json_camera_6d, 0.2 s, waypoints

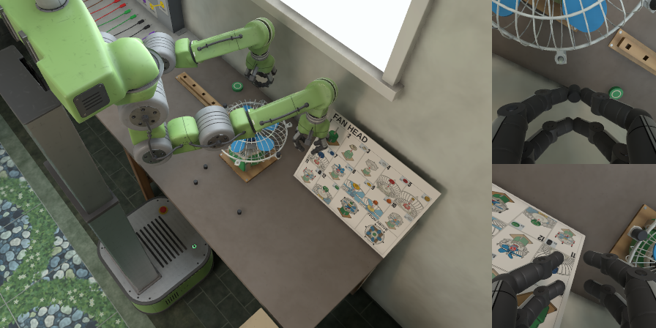R 205 -60 1377, 0 53 85, -95 -26 16, 20, tips 19 -18 146, 18 18 147, -18 19 147, -18 -18 147. L 55 -300 1503, 7 36 93, -93 -31 19, 9, tips 18 13 146, 18 -13 146, -18 -6 143, -18 5 143. Base. Camera 1350, 0 -54 -84
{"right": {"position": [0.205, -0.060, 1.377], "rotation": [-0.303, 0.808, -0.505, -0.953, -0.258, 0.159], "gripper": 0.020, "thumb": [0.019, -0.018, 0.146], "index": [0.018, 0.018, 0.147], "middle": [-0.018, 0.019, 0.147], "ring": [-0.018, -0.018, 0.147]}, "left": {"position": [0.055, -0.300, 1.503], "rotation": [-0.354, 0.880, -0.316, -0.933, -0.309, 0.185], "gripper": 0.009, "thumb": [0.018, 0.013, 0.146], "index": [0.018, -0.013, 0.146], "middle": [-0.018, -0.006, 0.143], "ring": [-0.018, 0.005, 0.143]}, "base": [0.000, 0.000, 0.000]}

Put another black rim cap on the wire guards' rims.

{"right": {"position": [0.205, -0.060, 1.377], "rotation": [-0.303, 0.809, -0.504, -0.953, -0.258, 0.159], "gripper": 0.020, "thumb": [0.019, -0.018, 0.146], "index": [0.018, 0.018, 0.147], "middle": [-0.018, 0.018, 0.146], "ring": [-0.018, -0.018, 0.146]}, "left": {"position": [0.067, -0.272, 1.507], "rotation": [-0.319, 0.890, -0.324, -0.945, -0.275, 0.174], "gripper": 0.000, "thumb": [0.018, 0.001, 0.141], "index": [0.018, 0.006, 0.138], "middle": [-0.018, 0.004, 0.138], "ring": [-0.018, -0.006, 0.138]}, "base": [0.000, 0.000, 0.000]}
